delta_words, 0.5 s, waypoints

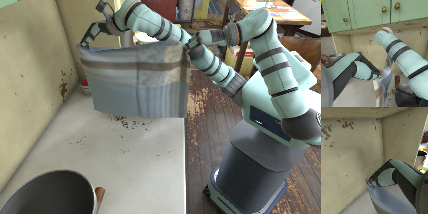R -246 263 625, -73 60 -31, -39 1 92, 0, tips 13 34 106, 14 45 106, 5 38 54. L 87 261 596, -62 64 46, 75 30 59, 0, tips 11 -33 106, 14 -44 106, 5 -38 54. Camera 625, 1 65 76, 100 -1 0

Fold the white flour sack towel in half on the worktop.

R left 1 up 2 away 4 tipaway 0t501512495i502488495m500500500 L right 2 up 2 away 4 tipaway 0 open 1t503486496i502512496m500500499
